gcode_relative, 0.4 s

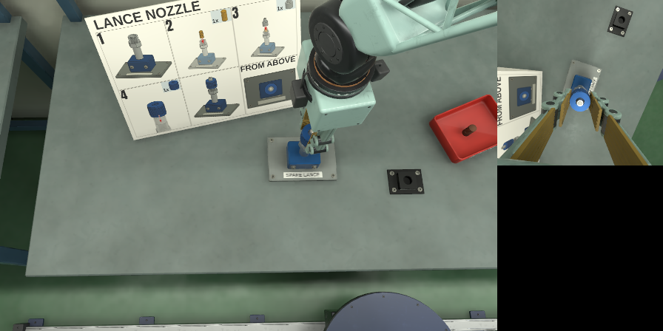R 564 337 164, 0 0 -100, -99 -15 0, 40. Camera 276 473 894, 30 -1 -96, -3 -100 0

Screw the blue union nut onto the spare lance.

G91 G1 X-0.2 Y0.2 Z-0.2 A-0.1 B0.0 C-35.8 S30.3
